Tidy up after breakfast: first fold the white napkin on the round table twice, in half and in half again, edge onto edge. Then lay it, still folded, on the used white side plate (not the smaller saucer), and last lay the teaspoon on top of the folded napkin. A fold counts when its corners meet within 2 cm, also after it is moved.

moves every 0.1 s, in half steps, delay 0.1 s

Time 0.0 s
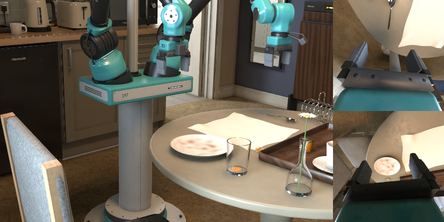C516 R507584655499600500578500563094 L612584705500600499422500438094

hold
R504504498500496500500 L497504498500504500500
R511510496500488500496 L495510493500510500496
R521520489500476500500 L491522488500520500500
R532532485500464500500 L486532482500530500500
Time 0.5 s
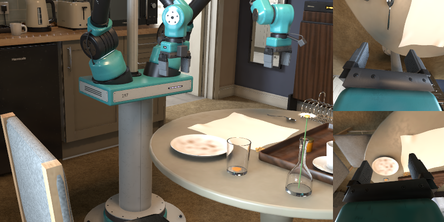C516 R508585654499600500574500568090 L611586704500600499418500442090

R543544481500452500500 L481542475500542500500
R551550477500442500496 L478548473500550500496
R558556474500438500500 L476556469500554500500
R557554476498440499500 L476552469500552500500
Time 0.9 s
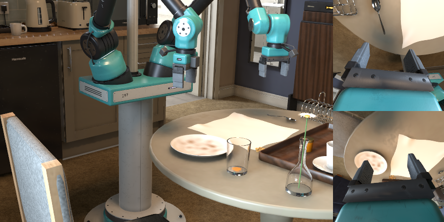C516 R518595650499600500543500591086 L607595699500600500404500472086

R558556474498436499500 L476554469500554500500
R555554475498438499496 L475552470500554500496
R557556473500438500500 L476554469500554500500
R555554475500438500500 L476554469500552500500
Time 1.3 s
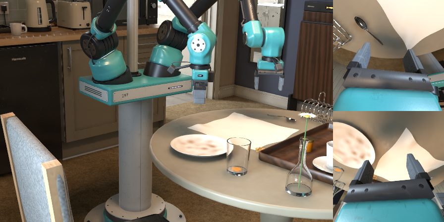C516 R531607644500600500496500600082 L601607692500600500401500514082

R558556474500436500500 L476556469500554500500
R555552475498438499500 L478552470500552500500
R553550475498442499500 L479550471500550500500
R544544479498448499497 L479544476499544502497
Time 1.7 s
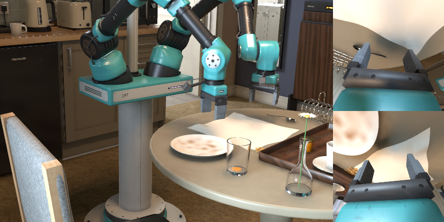C516 R544619638499600500451500587082 L596619685500600500414500552082

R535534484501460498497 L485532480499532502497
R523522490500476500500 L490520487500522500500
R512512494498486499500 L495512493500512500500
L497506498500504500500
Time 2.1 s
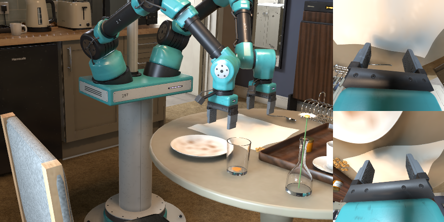C516 R551626635500600500430500571079 L593626681500600500428500570079

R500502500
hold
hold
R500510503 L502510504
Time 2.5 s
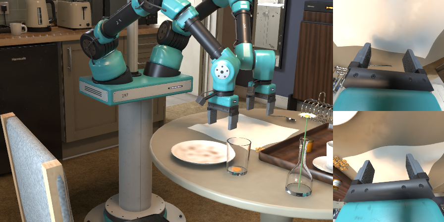C516 R551626635500600500429500570079 L593626681500600500429500570079

R502526507 L502526507
R502538507502502501500 L502536507
R502538507 L502536507
R501534506 L503534505
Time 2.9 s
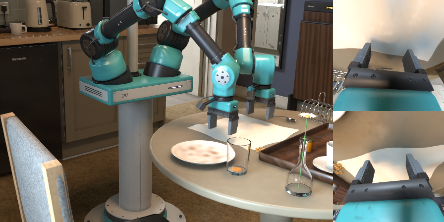C516 R551632636500600500429500571079 L593632682500600500429500570079

R500524503 L502526501
R500516500 L500518500
R500512500 L500512500
R500510500 L500510500
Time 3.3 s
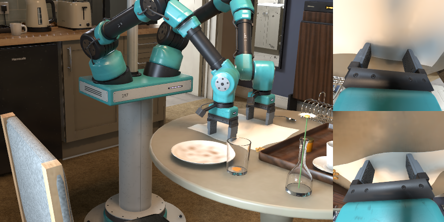C516 R551637637500600501429500571079 L594637683500600500429500570079

R500510500 L500508500
L499510502500502500500
hold
hold
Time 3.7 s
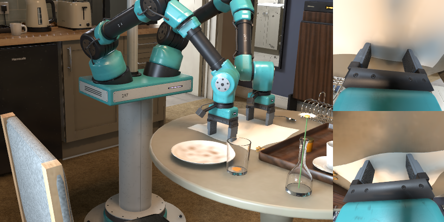C516 R551637637500600500429500571079 L594637683500600499429500571079

hold
hold
hold
hold
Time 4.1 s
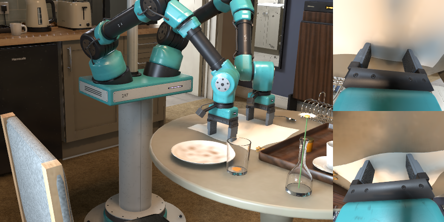C516 R551637637500600500429500571079 L594637683500600500429500570079

L499508502
R500510500500500500490 L499508502500500500490
R500508500
R500508500500500500490 L499510502500500500490
R500508500500500500490 L500510500500500500490
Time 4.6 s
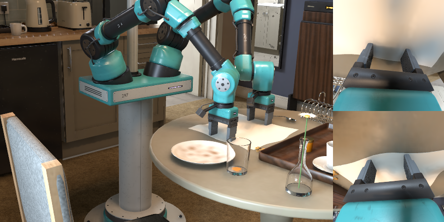C516 R551637637500600500429500571068 L594637683500600499429500570069

R499510502500500500490 L500510500500500500490
R499510502500500500490 L499508502500502500490
R499510502500500500490 L499508502500502500490
R500508500500500500490 L500510500500500500490
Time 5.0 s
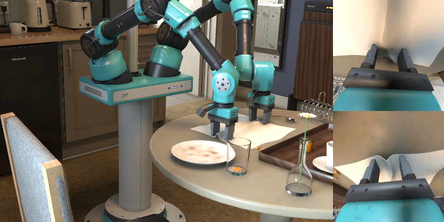C516 R551637637499600500429500571049 L594637683500600499429500571050

R500508500500500500490 L500510500500500500490
R500510500500500500490 L499508502500500500490
R497510500500500500490 L500508503500500500490
R497508500500500500490 L500510503503500500490
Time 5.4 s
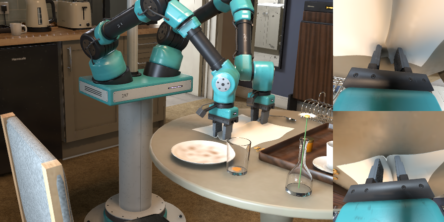C516 R552637637499600500429500571029 L594637683500600499429501570032

R498510499500500500490 L500510503503500500490
R500510500500500500490 L499508502500500500490
R500508500500500500490 L500508503500500500490
R498508499500500500494 L502508501500502500492
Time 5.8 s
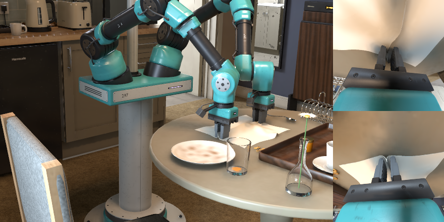C516 R551637637500600500429500571010 L594637683500600499429501570014

R498506499500500500495 L502508501500502500493
hold
hold
hold
L502508504503494500500
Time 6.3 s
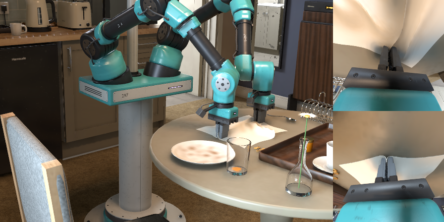C516 R551637637500600500429500571002 L594637682500600499429501570007

L503506505503482500500
L505506507500472500500
L507508508500468500500
L507508508501474498506
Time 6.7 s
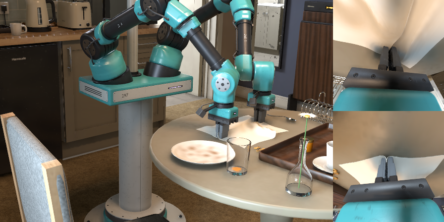C516 R551637637500600500429500571002 L594637683500600499421500561006

L505508507503488500500
L502508507503496500517
hold
L500506503500500500515
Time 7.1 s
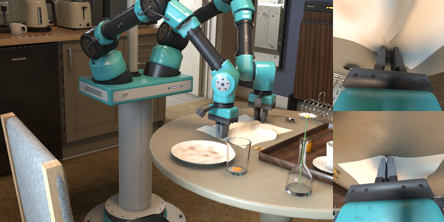C516 R551637637500600500429500570002 L595637683500600500414500551021

hold
R499506502 L499508502500500500515
hold
L499508502503500500516
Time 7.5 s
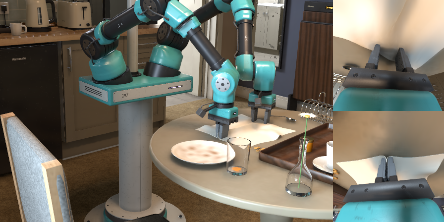C516 R551637637500600500429500571002 L595637684500600499414501551044

hold
L499508502500500500517
hold
L499508502500500500516
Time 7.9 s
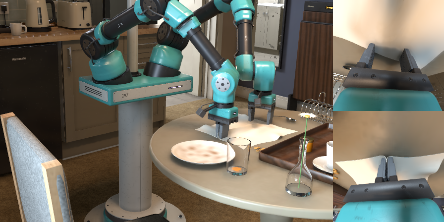C516 R551637637500600500429500571002 L595637684500600500414501551068

hold
hold
hold
L500496500
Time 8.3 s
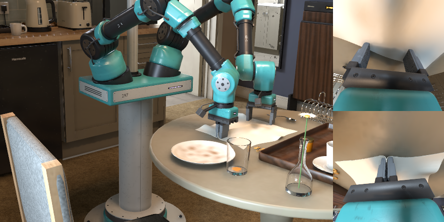C516 R551637637500600500429500571002 L595637684500600499414500551084

L497494500500502500497
L497490498500512500500
L497488495500522500500
L495492493500530500500
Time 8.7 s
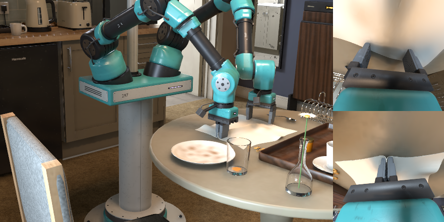C516 R551637637500600500429500571002 L595636683500600500417500556081

L495502493502532501500
L495508496502522501500
L498510499500510500500
hold
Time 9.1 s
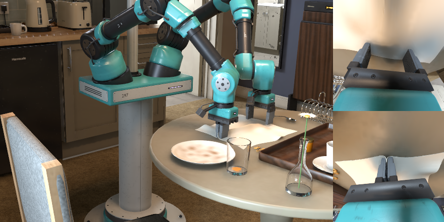C516 R551637637500600500429500571002 L594636682500600500429500571081

hold
hold
L500502500
L500506500
L500510500
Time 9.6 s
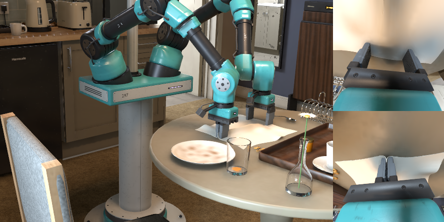C516 R551637637500600500429500571002 L594637682500600500430500571081

L500510500
L500510500
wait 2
L500510500503500500497
hold
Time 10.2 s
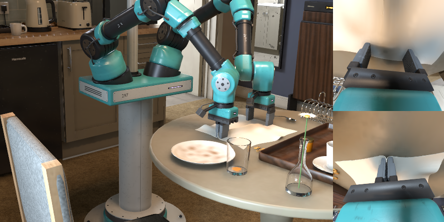C516 R551637637500600500429500571002 L594637682500600500430500571081

L499510502
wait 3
L499510502502502501490
L499510502502502501490
L499508502502500501490
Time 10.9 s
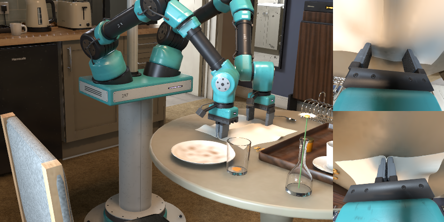C516 R551637637500600500429500571002 L594637682500600500430500571074

L499508502502500501490
L499510502502500501490
L498510503502500501490
L498508503502500501490
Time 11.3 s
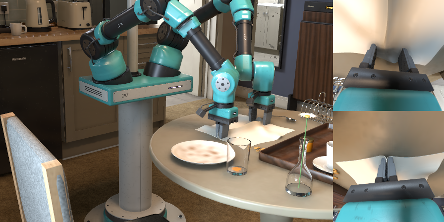C516 R551637637500600500429500571002 L594637682500600500430500572055

L499510502503500500490
L499510502503500500490
L499508502502500501490
L499508502502500501490
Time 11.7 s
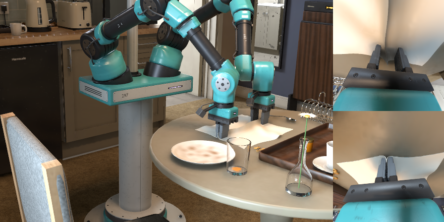C516 R551637637500600500429500571002 L594637682500600500430500571036

L499510502502500501490
L499510502502500501490
L499508504503500500490
L498510503501500498492
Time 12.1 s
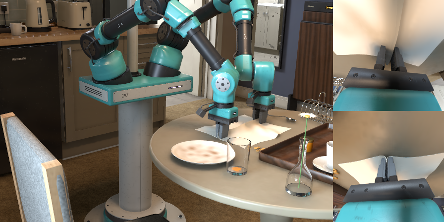C516 R551637637500600500429500571002 L594637682500600500430500571017

L499510502500500500494
L499508502
hold
hold
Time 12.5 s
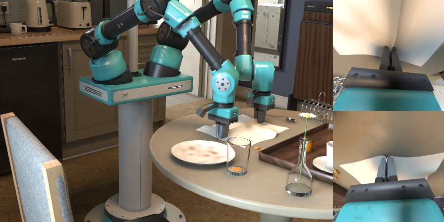C516 R551637637500600500429500571002 L594637682500600500430501571003

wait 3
R498504499502500501497 L498504503502500501497
R497500500 L498502503
R496492502 L498492503
R496478502 L495478503
R492458504 L489460504
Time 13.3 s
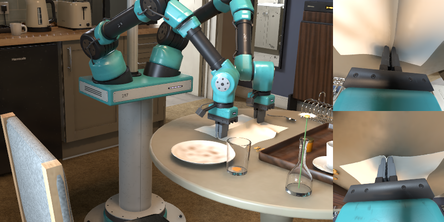C516 R551636637499600500429499571002 L593637682500600500430500571002

R485442506 L481444508
R475428509 L473428512
R469420511502500501500 L466420514502500501500
R458418518505498504500 L454418520505498504500
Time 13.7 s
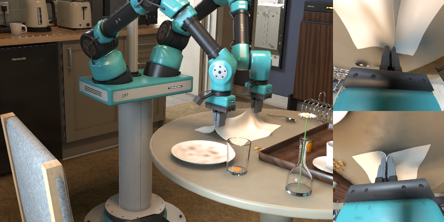C516 R548625638499600500429499571002 L589625684500600500430500571002

R449426523507496508500 L443426527508496509500
R439438526509494512500 L433438531510494513500
R428448530513494515500 L420448537513494515500
R423462531516492518500 L412462538515492517500
